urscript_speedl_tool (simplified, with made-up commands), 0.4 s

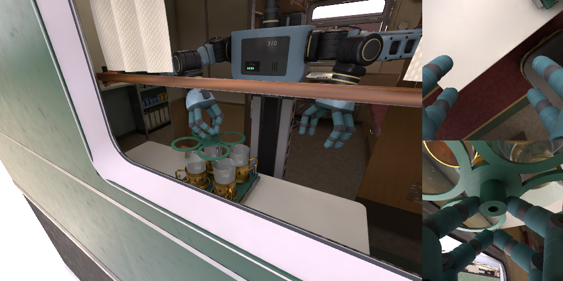R -11 233 538, 28 87 -40, 82 0 57, 18, tips 19 -17 131, 19 18 131, -19 6 128, -19 -5 128. L 286 239 484, -25 96 -8, -31 0 95, 74, tips 19 45 131, 19 -45 131, -19 -45 131, -19 45 131. Base. Camera 1154, -2 44 90, 100 5 0

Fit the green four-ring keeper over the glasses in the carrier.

right: speedl(in_tool([-0.021, 0.014, 0.024, 0.00, 0.00, 0.00]), a=5)
right: rq_move(247)
right: set_thumb([0.000, -0.002, 0.002])
right: set_index([0.000, 0.003, 0.003])
right: set_middle([0.000, 0.006, 0.001])
right: set_ring([0.000, -0.005, 0.003])
left: speedl(in_tool([-0.001, -0.001, 0.000, 0.00, 0.00, 0.00]), a=5)
left: rq_move(87)
left: set_thumb([0.000, 0.000, 0.000])
left: set_index([0.000, 0.000, 0.000])
left: set_middle([0.000, 0.000, 0.000])
left: set_ring([0.000, 0.000, 0.000])
set_base([0.000, 0.000, 0.000])
